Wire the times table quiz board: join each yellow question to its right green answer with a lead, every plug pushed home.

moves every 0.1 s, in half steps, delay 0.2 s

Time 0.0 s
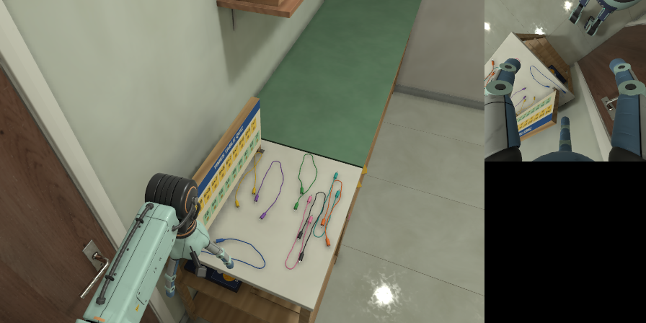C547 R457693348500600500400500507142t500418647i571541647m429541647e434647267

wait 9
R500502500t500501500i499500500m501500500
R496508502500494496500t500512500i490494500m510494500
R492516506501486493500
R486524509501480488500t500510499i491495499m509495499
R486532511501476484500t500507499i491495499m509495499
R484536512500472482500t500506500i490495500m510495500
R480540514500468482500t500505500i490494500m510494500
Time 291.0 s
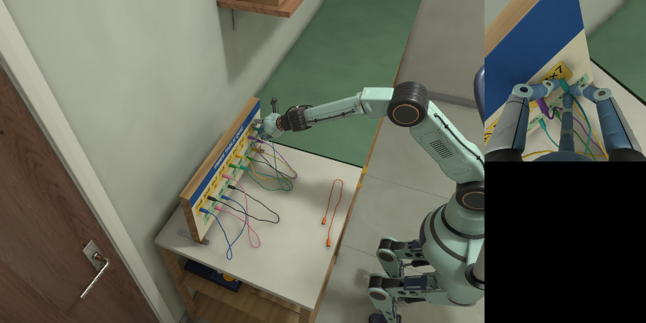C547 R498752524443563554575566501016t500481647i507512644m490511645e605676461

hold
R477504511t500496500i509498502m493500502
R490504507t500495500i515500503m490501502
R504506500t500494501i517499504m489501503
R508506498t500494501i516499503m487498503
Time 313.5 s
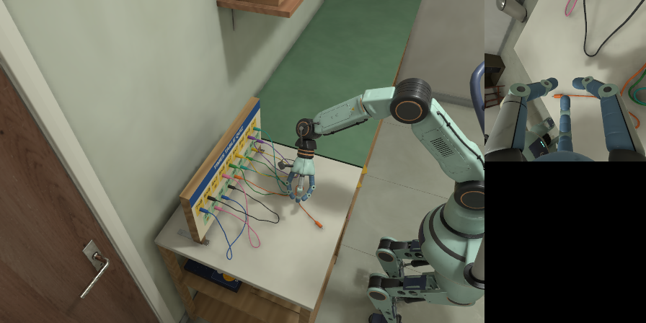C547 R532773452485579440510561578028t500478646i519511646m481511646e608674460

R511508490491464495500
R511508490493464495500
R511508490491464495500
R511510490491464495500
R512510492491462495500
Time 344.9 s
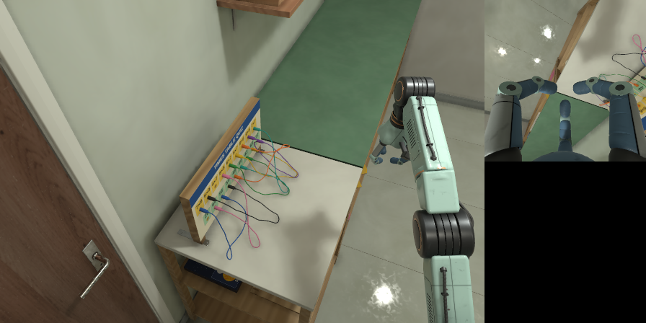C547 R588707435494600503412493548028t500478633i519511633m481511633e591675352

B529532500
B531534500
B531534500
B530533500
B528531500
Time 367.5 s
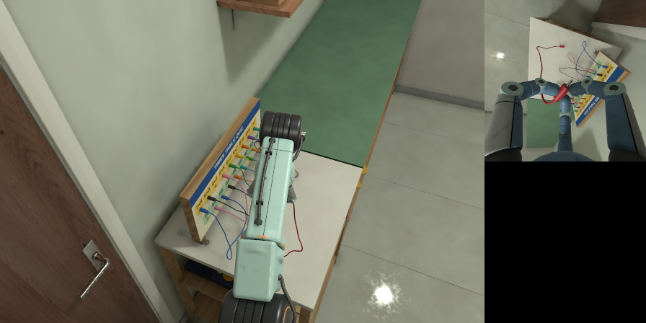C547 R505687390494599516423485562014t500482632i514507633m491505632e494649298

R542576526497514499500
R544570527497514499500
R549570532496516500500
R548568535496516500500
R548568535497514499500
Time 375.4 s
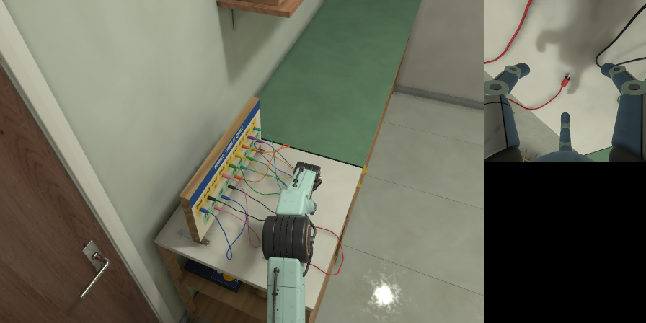C547 R528781432492600500496500600118t500433647i558534647m443533647e511683356

R492498484486530513500t500506500i491495500m510494500
R492498484486530513500t500508500i490495500m510494500
R494498483486530513500t500509500i490494500m510494500
R494498483485532514500t500509500i490494500m510494500
R494500483485532514500t500508500i490494500m510494500
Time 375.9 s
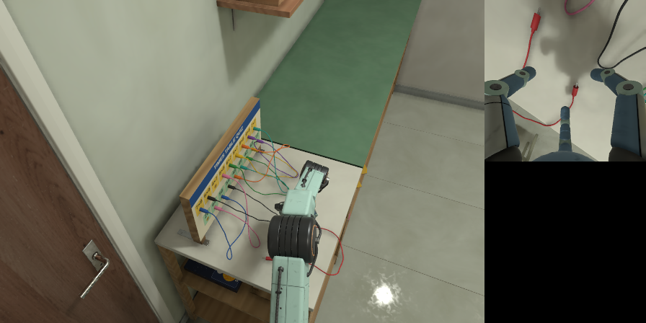C547 R526780428479597491524514596088t500443647i544525647m458524647e515685357

R493500481486530513500t500508500i489494500m511494500
R493500481486530513500t500511500i489494500m511494500
R491498482486532513500t500512500i489493500m511494500
R492498484486530513500t500512500i489494500m505497500
R494498483485530514500t500512500i494497500m505497500
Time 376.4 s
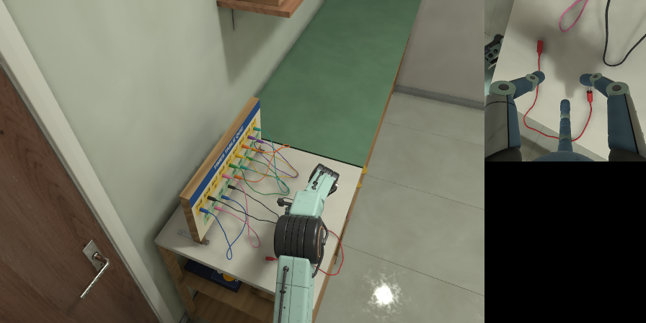C547 R524780423464592487548530582055t500458647i528516647m474515647e518686357

R496500482486530513500t500512500i496498500m504498500
R493500481486530513500t500504500i497498499m502499499
R491498482486530513500t500507497i488493495m512493495
R494498483486530513500t500505500i499499500m501499500
R493498481486532513500t500507498i494496497m506496497
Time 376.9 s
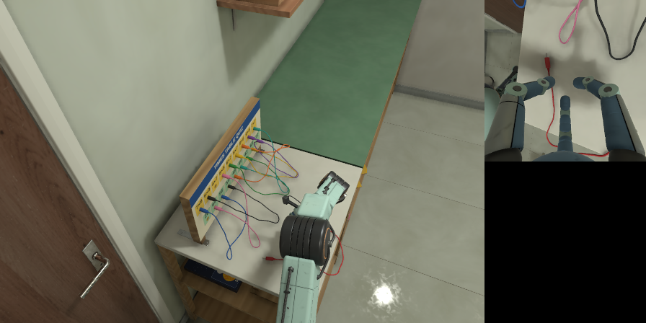C547 R521779418449585488564547561032t500473647i519511647m481511646e522685356

R493500481486530513500t500512496i488493494m512493494
R493498481486530513500t500500501i504502502m496502502
R493498481485532514500
R491498482485532514500i510506504
R493500481486530513500m496503501
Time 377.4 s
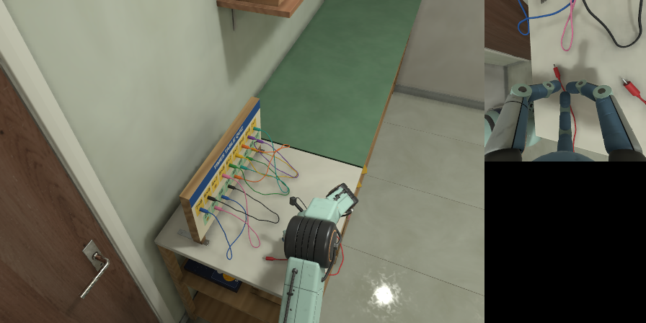C547 R519779413436577494571562533014t500482645i512507644m488507644e524683354

R493500481486530513500
R491498482486530513500
R491500482486528513500
R488514484490526512500
R486528489491520509500
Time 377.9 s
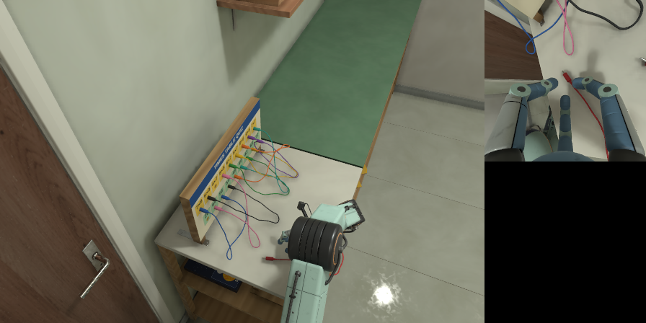C547 R516778408427568505568573504028t500478647i519511647m481511646e526680351

R487532495495510504500
R490530498
R496518500500500500500
R498506501
hold
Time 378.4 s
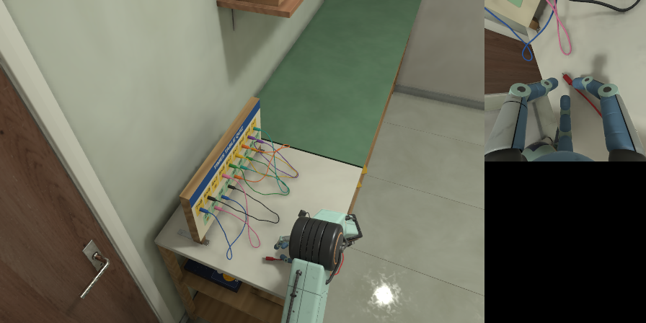C547 R513785406424564510564577492028t500478647i519511647m481511646e527681352

hold
R493506499
R481512498
R471518496
R465522497
R470526497
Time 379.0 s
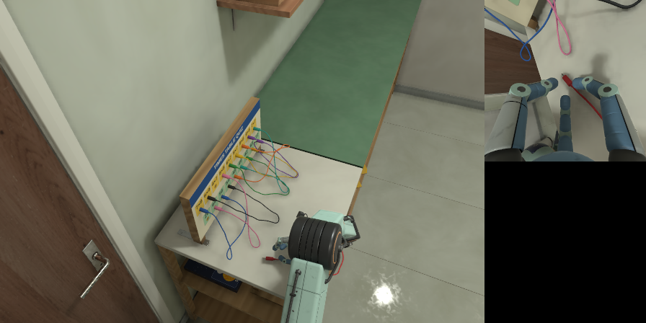C547 R511786406424564510564577492028t500478647i519511647m481511646e526682353

R479528499500502500500
R488526499
R494518501
R497514499
R500512500
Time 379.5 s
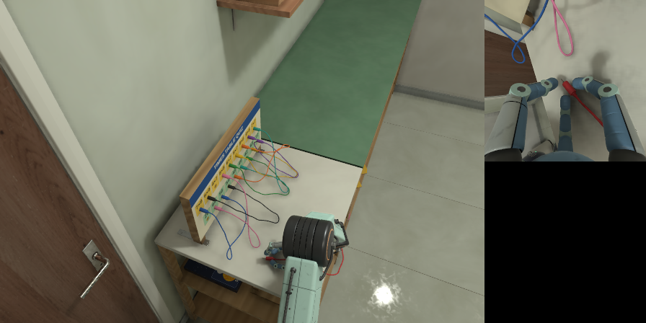C547 R505793406424564511563577491028t500478647i519511647m481511646e523684355

R500510500
hold
Ri500505501m499505502
Ri501506501
Rt500506500i491498501m509498501
Ri486495495m516495493
Ri487496495
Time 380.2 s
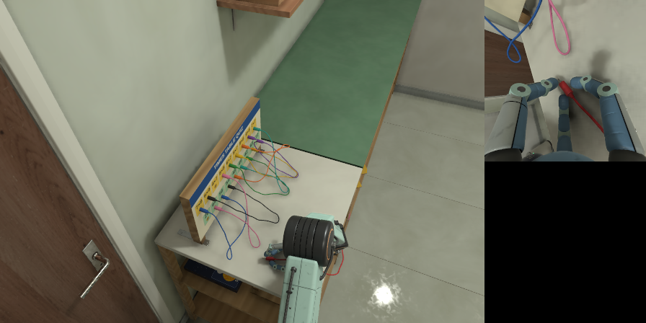C547 R505795406424564511564577491025t500478647i519507646m482507646e523685356

Ri493501498m510500495
Ri493503499
Rm508501497
Rm507500497
hold
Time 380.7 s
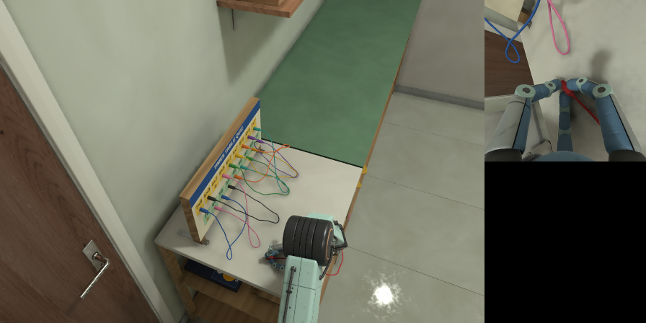C547 R504795406424564511564577491012t500484647i513504645m489505644e523686356

hold
hold
Ri483494490m514493492
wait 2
Ri485498493m515497493
Rt500501500m515498493
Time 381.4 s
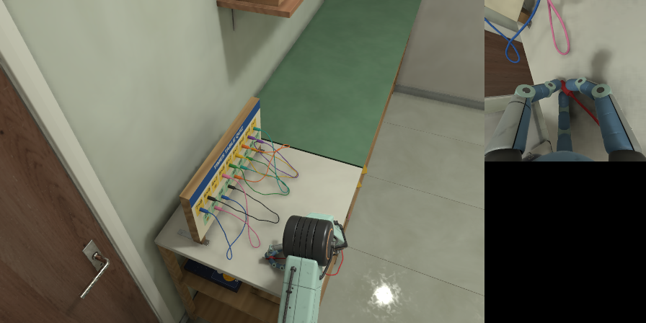C547 R504796406424564511564577491010t500484647i512502644m489502643e523686356

Rt500502500
hold
hold
hold
R500480500
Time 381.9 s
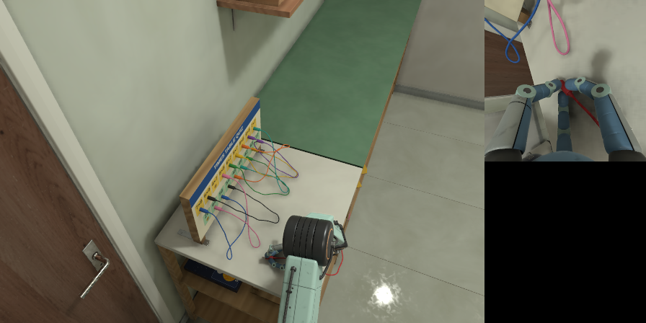C547 R504796406424564511564577491010t500485647i512501645m489502643e523686356

R496456502
R487434506500506500500
R477420513500512500500
R466412521499516498500
R454412529499520498500
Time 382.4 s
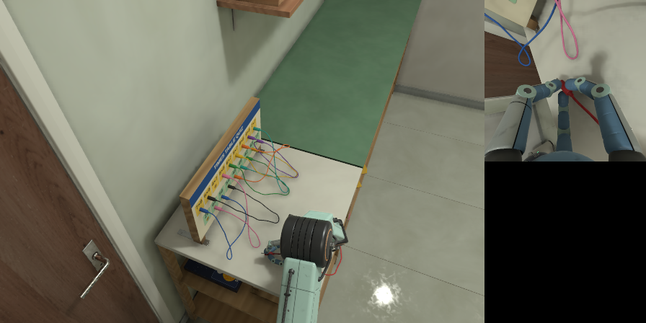C547 R503787406424564512563577490010t500485647i512501645m489502643e521680352

R440424536500522500500
R427438542500522500500
R416456547500522500500
R410476548500520500500
R413510545500512500500
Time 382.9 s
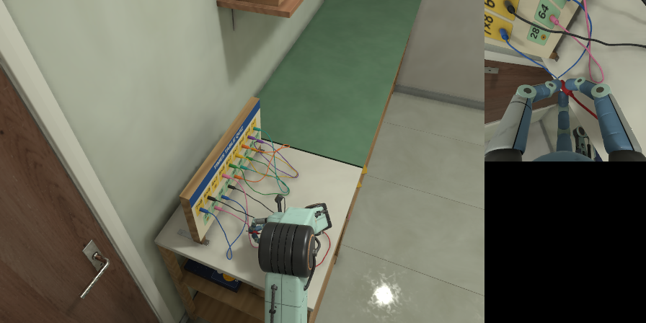C547 R489766415429565525562576478010t500485647i512501645m489502643e508667340

R418540542500506500500
R431554536
R442550528
R458538518503500501500
R473524513
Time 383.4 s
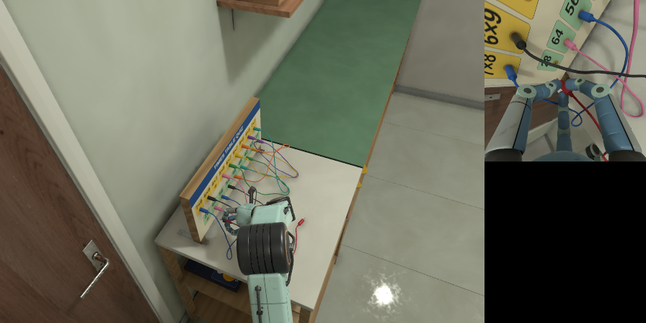C547 R467769427432566532559575471010t500485647i512501645m489502643e498670344

R487512506
hold
hold
hold
hold
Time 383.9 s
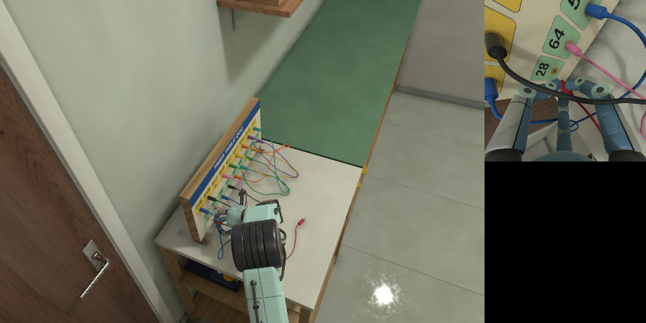C547 R460775430431565533559576472010t500485647i512501645m489502643e495674348

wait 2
R494504505500506500500
R486508509500510500500
R484506508500508500500
R487502506
R491500504
R491500504
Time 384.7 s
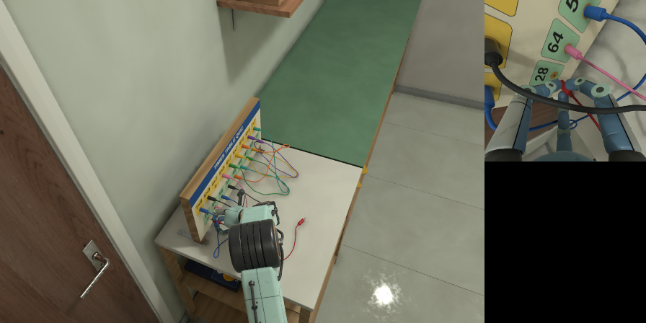C547 R458776431433565536557576469010t500485647i512501645m489502643e493675347

R489500505
R489500505
R489500505
R489498505
R491498504
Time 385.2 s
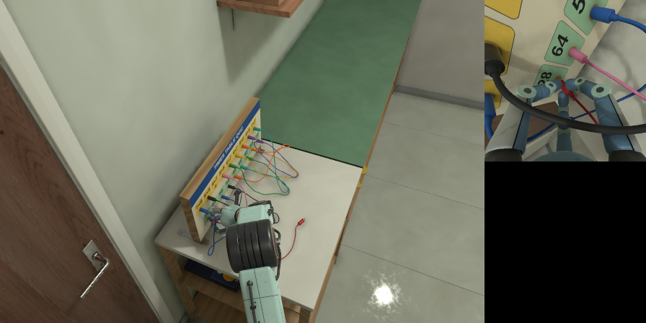C547 R455776432433565536557576469010t500485647i512502645m489502643e492675348

hold
Rt500499500
hold
Rt500496500i503503499m498502499
Ri507504499m493504499
Ri507504499m493504499
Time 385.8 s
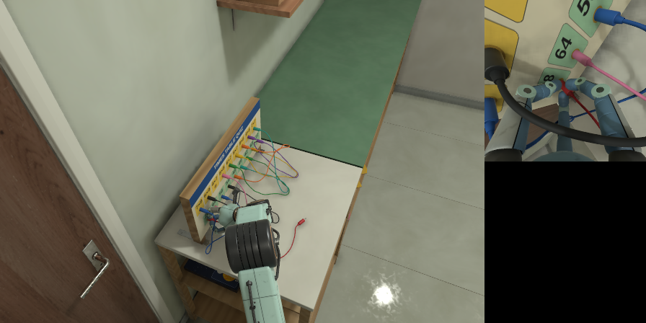C547 R454776433433565536557576469010t500485647i512502645m489503643e492675348

R500502500t500497500i507504499m492504499
Rt500495500i505503500m493504500
Rt500494500i502501501m497502501
Rt500494501i500500501m499500501
Ri499499501
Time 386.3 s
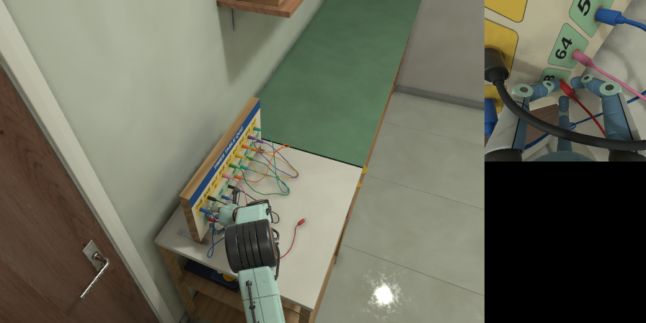C547 R454776433433565536557576469025t500482646i521507643m481508642e491676348

Rt500496502m501499500
Rt500498503i499499500
Rt500499504
Rt500500504
hold
R498502501t500498501
R508502494t500495498
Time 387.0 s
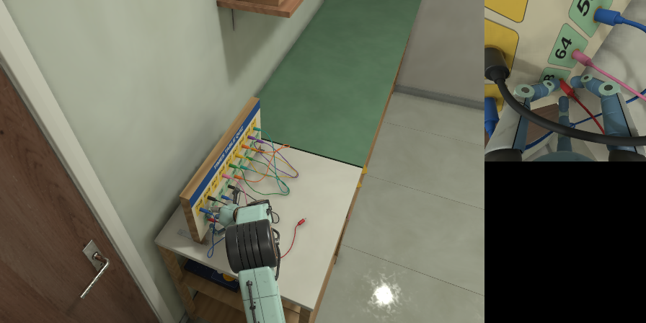C547 R454776433433565536557576469025t500482648i520506644m480508643e492675348

R516502488t500491497
R515500490t500497497i499501501m501501501
Rt500501499i497502501m502501502
Rt500504501i497502502m503501503
Ri497502501
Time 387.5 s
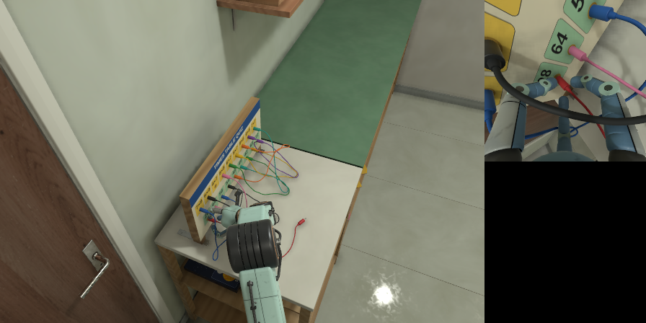C547 R456776431433565536557576469028t500477646i520506645m480508643e493675347

hold
Ri494498500m506497501
Ri488494496m512494497
Ri488493496m512493496
Ri487493495m513493494
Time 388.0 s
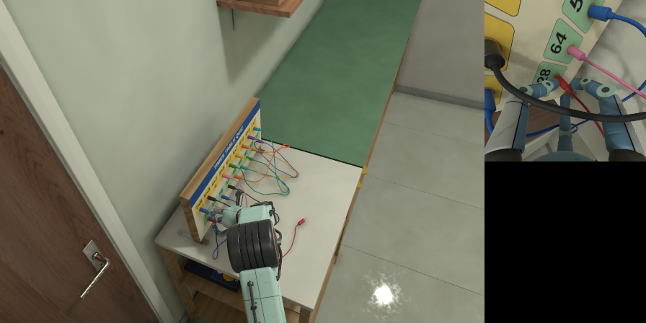C547 R457776431433565536557576469022t500481647i516509646m484509646e493675347

Ri488493494m513493493
Ri487494493m514493492
Rm514494492
hold
hold
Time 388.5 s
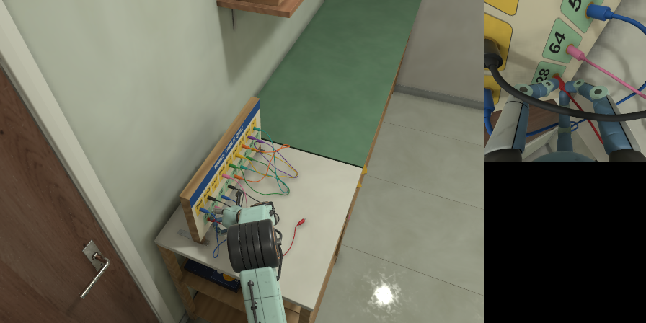C547 R457777431433565536557576469008t500481647i508503645m492503645e493675347

hold
R491496504
R484494508
R477494511
R471496514
R468496516
R469496513
R470496512m510491494
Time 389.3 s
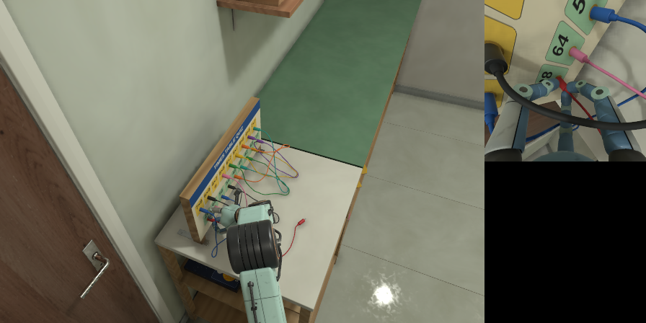C547 R455776432434566536557575468011t500481647i509507645m493507645e492675348

Ri489490494
hold
hold
R488502503t500497500i505499500m493498501
R499502498i511502501m487501502
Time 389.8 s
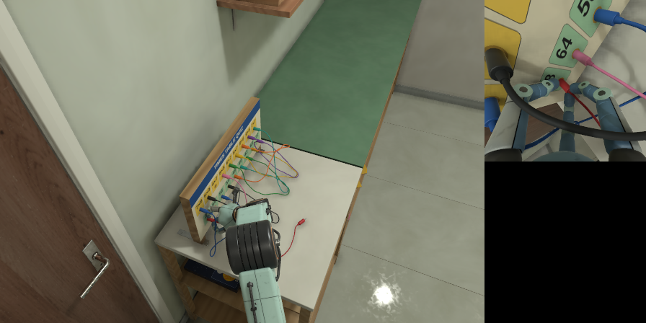C547 R454775433434566536558575468017t500481647i509512646m493513645e491675347

R501502497t500498500i512501501m485502502
Ri512500501m486499501
R504500498i503498500m496498500
R505498497t500499500i499499500m502498500
R513492494i497499500
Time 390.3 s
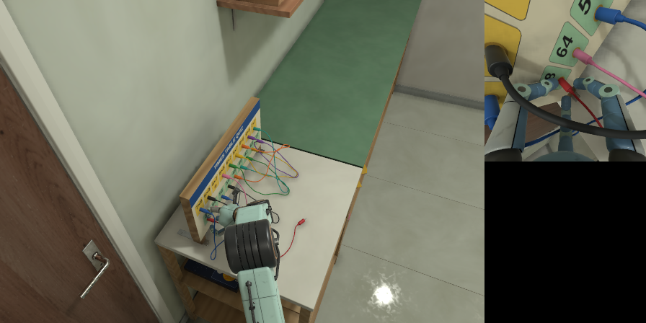C547 R454776432433565536557576469031t500479647i521512647m479513647e492675347

R523484487
R535476481
R549470476
R556468473
R561470470
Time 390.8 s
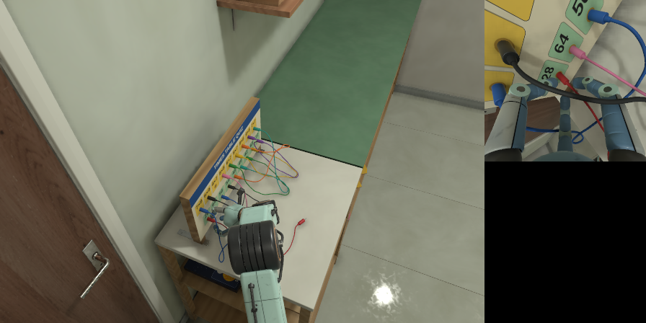C547 R460772430433565537557576469029t500478647i519511647m481511647e494672345

R563472469
R563472469
R556476473
R547480477
R535486485
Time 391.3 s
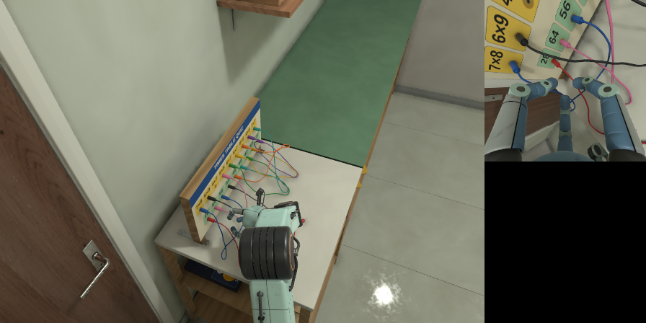C547 R476764422433565537557576469028t500478647i519511647m481511647e501665338

R524490490
R511496495
hold
hold
hold
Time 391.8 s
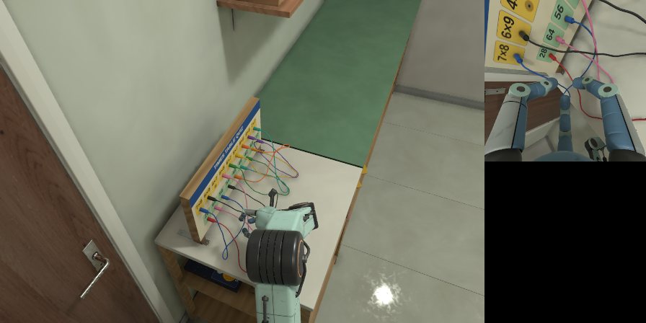C547 R485761418433565536557576469028t500478647i519511647m481511647e504662334

hold
hold
hold
hold
hold
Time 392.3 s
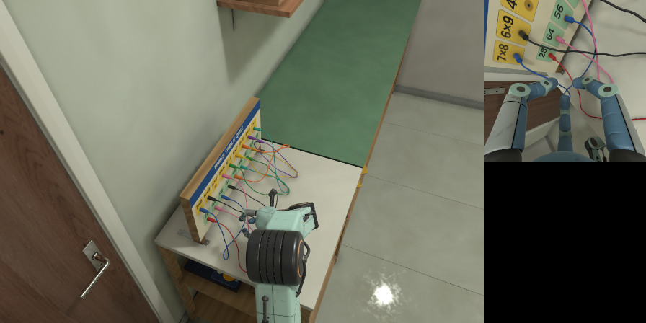C547 R485761418433565536557576469028t500478647i519511647m481511647e504663334

hold
R505502502497506499500
R510504502496514497500
R515504504493524495500
R518506505492530493500
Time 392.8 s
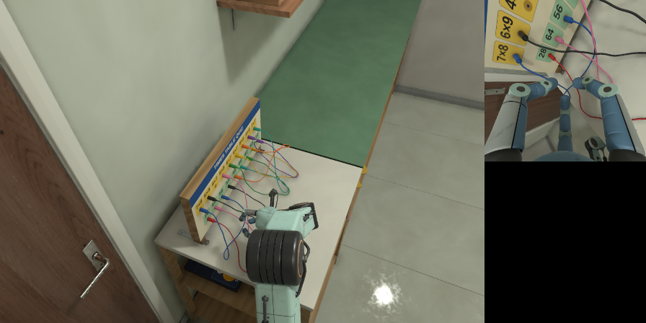C547 R485761418434566537557576467028t500478647i519511647m481511647e504662334

R521508507492532493500
R523510507490536494500
R524510508491538495500
R523510507493538495500
R526510507492538493500
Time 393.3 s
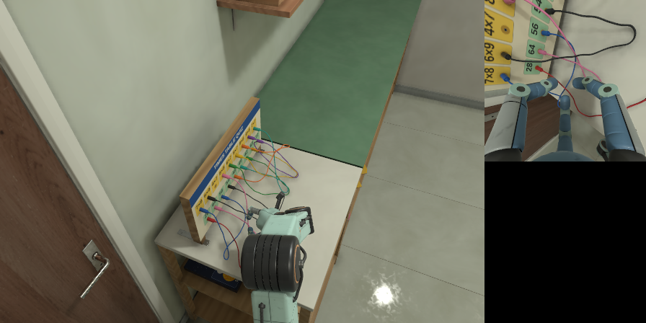C547 R491763420450572548549569447028t500478647i519511647m481511647e501660330

R526510507493536495500
R524510508496536495500
R524510508496538495500
R526512507496538495500
R526512507497538495500
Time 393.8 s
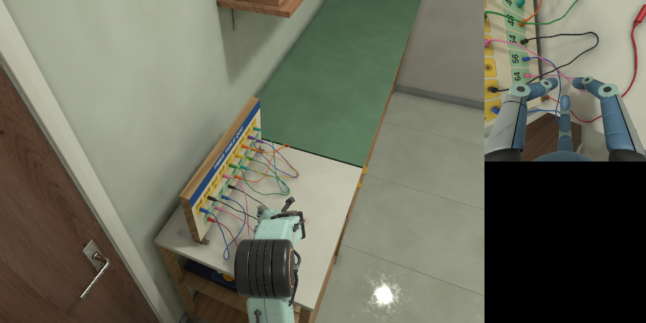C547 R498766422471577557530564429028t500478647i519511647m481511647e498658327

R527512509499538494500
R524510508500538496500
R525510510500540496500
R525510510500538496500
R527512509501538497500
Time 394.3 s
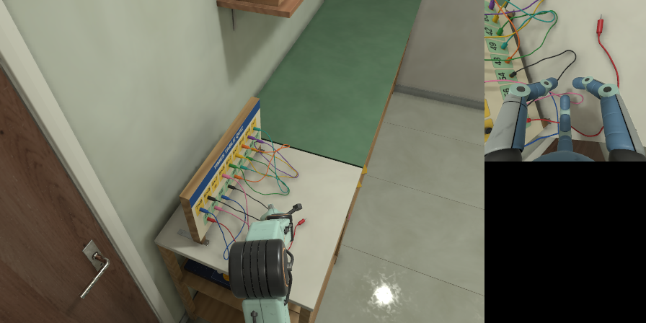C547 R506769425496579561504561421028t500478647i519511647m481511647e495659327

R526514507503538496500
R525512510506538495500
R525510510506538495500
R525512510508538494500
R525512510508538494500
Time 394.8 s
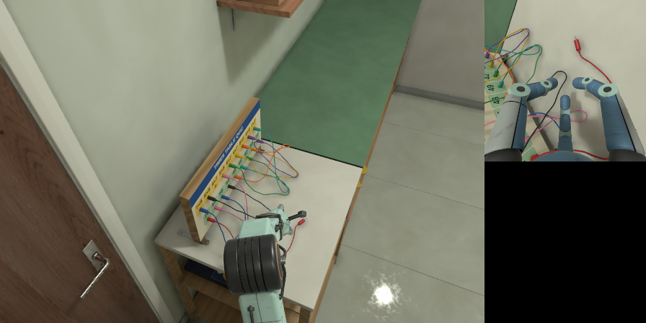C547 R514773427520577560478563426028t500478647i519511647m481511647e493661331

R525512510510538493500
R525512510510536493500
R525512510513536494500
R525516510513534494500
R525526510511528495500
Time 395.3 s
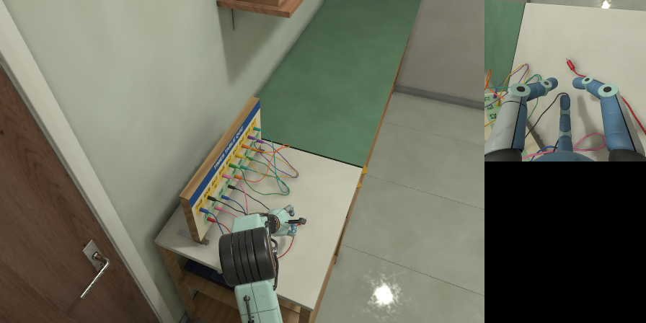C547 R522776430545571554458570443028t500478647i519511647m481511647e490667338

R523534511508522494500
R516536510505514496500
R510532506
R504518505
hold
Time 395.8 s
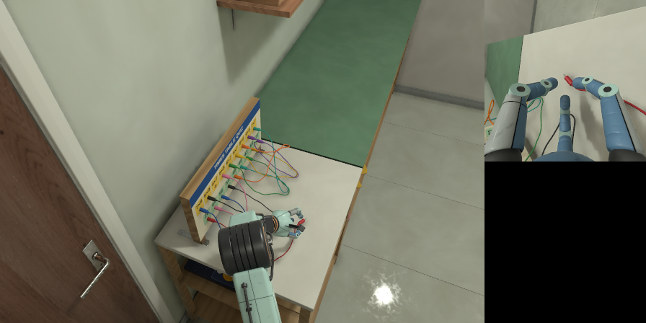C547 R528783433560564547450577460028t500478647i519511647m481511647e488676348

R500500500
hold
hold
R505504506
R510512515
R517518525
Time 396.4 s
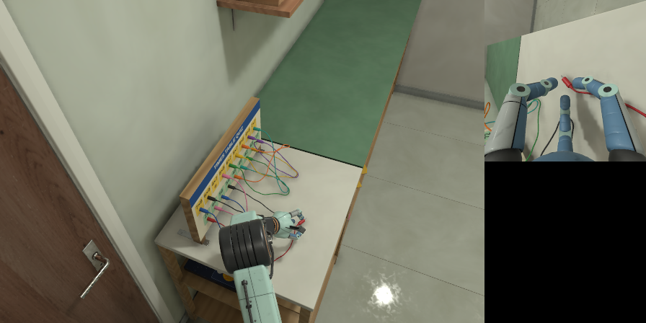C547 R529785433561564547450577460028t500478647i519511647m481511647e488678349

R518522529
R517526525
R513530518
R507526510
R504518503
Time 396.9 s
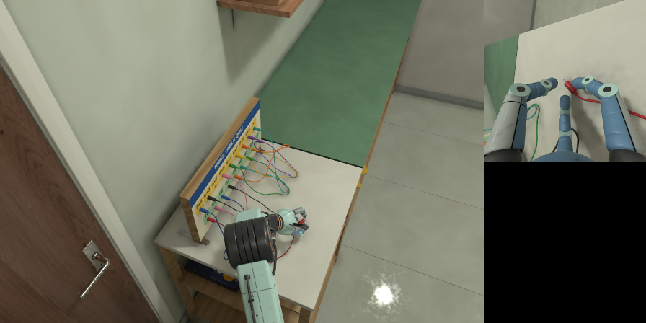C547 R533790439561564547450577460028t500478647i519511647m481511647e490683355

R501514502
R500512500
R500510500
Rm499503501
Ri500504501m499505501
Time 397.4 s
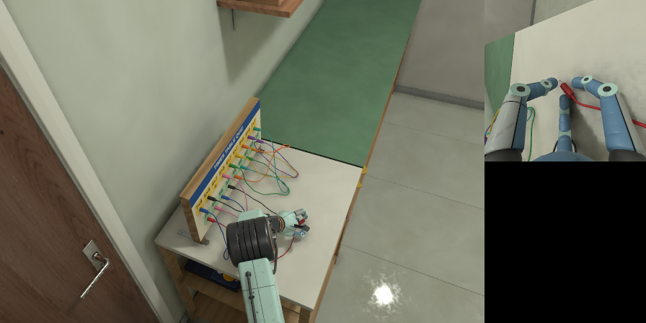C547 R534795440561564547450577460026t500478647i519508646m481508646e491687357

Ri500505501
Rt500507500i491498501m509498501
Ri486495496m515495495
Ri488496496m513496495
Ri495501498m506500497
Ri495503499
hold
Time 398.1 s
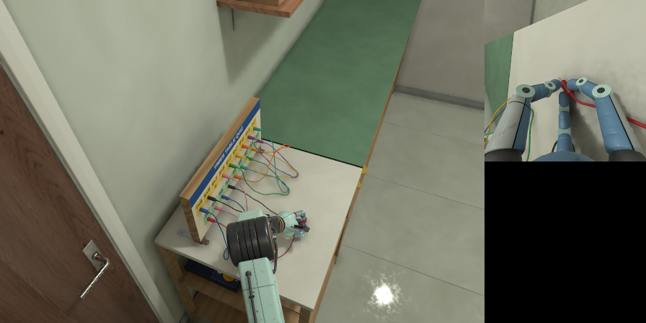C547 R534796440560564547450577460012t500484647i513504645m488504645e491687358

Ri496503500
hold
hold
hold
Ri483494490m516493490
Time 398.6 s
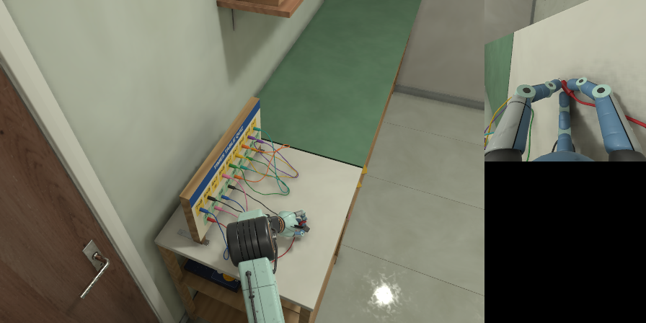C547 R534795440561564547450577460012t500485647i513505646m488505645e491687358

hold
Rm515494491
Ri484497492m515498493
Rm514499493
hold
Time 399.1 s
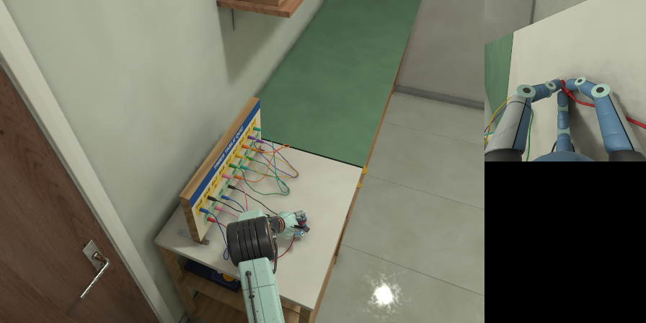C547 R534796440561564547450577460010t500484647i512502645m489501643e491687358

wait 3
R500480500500498500500
R497458499499496503500
R488446499498486505500
R480446501495476507500
R474452501493470508500
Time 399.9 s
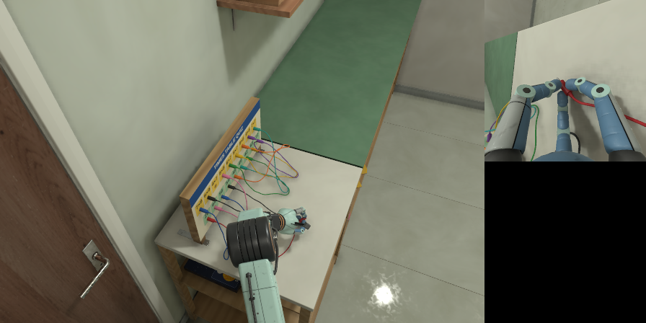C547 R533790440558565549450576459010t500484647i512502645m489501643e491684355

R470458501493466508500
R468462502494462510500
R470462501495462509500
R470462499495462507500
R470462497496464506500
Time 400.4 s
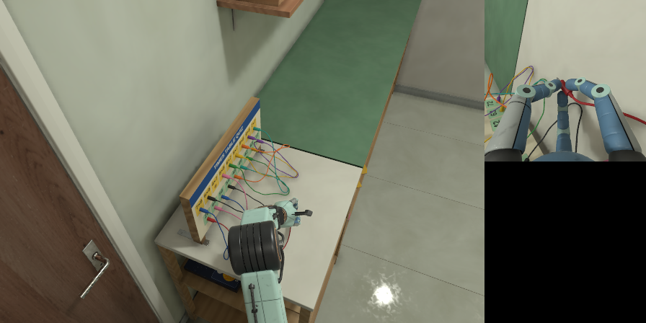C547 R525778441536572560460570440010t500484647i512502645m489501643e494672345

R469466495496464506500
R470468492498464505500
R471468492498464505500
R471466490500462504500
R468468489500462504500
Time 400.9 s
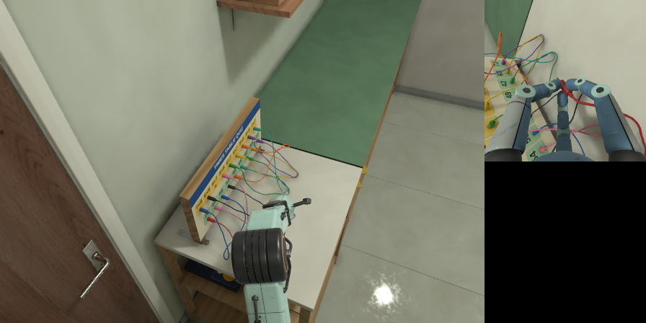C547 R516768440511575565480566428010t500484647i512502645m489501643e496664336

R469466491502462504500
R468470493502462504500
R467470496502462504500
R465476501501462502500
R463482507503462501500
